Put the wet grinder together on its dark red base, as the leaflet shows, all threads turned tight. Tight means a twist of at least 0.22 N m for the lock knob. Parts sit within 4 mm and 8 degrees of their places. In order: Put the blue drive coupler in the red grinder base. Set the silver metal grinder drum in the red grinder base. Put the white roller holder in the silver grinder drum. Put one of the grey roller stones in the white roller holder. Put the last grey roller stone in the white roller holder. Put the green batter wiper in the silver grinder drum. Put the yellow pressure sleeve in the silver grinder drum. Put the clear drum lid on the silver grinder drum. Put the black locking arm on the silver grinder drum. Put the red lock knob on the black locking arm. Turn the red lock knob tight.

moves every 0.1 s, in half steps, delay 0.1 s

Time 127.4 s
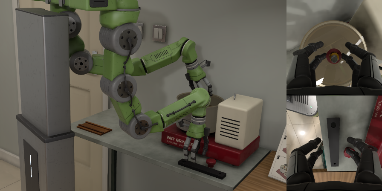C517 R562682623500600500558500581067t519459647i518541646m482542646r482458646e497633583 L576634689541589518542499409056t519536646i518464646m482472648r482527648e477600663

hold
R498514499t500503500i500497500m500497500r500503500 Lm500504499r500497499
R498528499t500505500i500495500m500495500r500505500 Lm500501500r500499500
R498530499t500505500m500495500r500505500 Lm500499500r500500501
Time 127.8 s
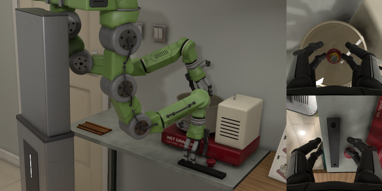C517 R562685623500600500558500581064t519460647i518540646m482540646r482460646e497633583 L576634689541589518542499409056t519536646i518464646m482472648r482528648e477600663

R497528501t500505500i500495500m500495500r500505500 Lt500502500i500498500r500501500
R496526500t500505500i500495500m500495500r500505500 L497498501t500503500i500497500m500499500
R497520501t500505500i500495500m500495500r500505500 Lt500504500i500496500m500498500r500502499
R498516499t500505500i500495500m500495500r500505500 Lm500497500r500503499
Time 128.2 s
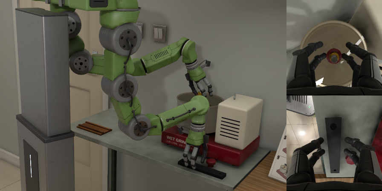C517 R562691623500600500558500581052t519466647i518534646m482535647r482465647e496634582 L576634689541590518542499409060t519538646i518462646m482470648r482529648e477600663

R498510499t500505500i500495500m500495500r500505500 Lt500501500i500499500m500496500
R498504499t500505500i500495500m500495500r500505500 Lt500498500i500502500m500498500r500501500
Rt500505500i500495500m500495500r500505500 Lt500497500m500498500r500501500
Rt500505500i500495500m500495500r500505500 Lm500495499r500505500
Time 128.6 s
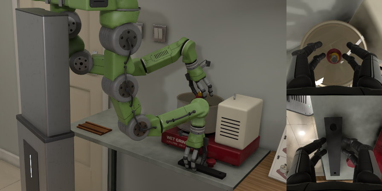C517 R562693623500600500558500581040t519473647i518529646m482529647r482471647e496634582 L576634689541589518542499409062t519539646i518461646m482467648r482532647e477600664

Rt500505500i500495500m500495500r500505500 Lr500506499
Rt500501500i500500501m500495500r500505500
Rt500502500i500499500m500499500r500501500
Rt500515495i500479493m500479493r500520493 Lr500501500
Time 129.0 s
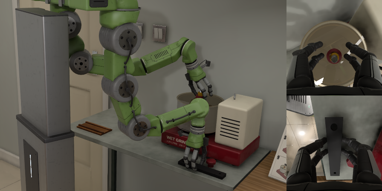C517 R562693623500600500558500581036t519475647i518527647m482526647r482475647e496634582 L576634689541589518542499409059t519537646i518462647m482463647r482537647e477600664

Rt500529487i500460480m500461481r500538481
R497496501t500537480i500450469m500451469r500548470 L496496498
R497478501i500451470 L487476496
R498458499t500535481m500452470 L475454492
R498438499503504495500m500452471r500546472 L463438497
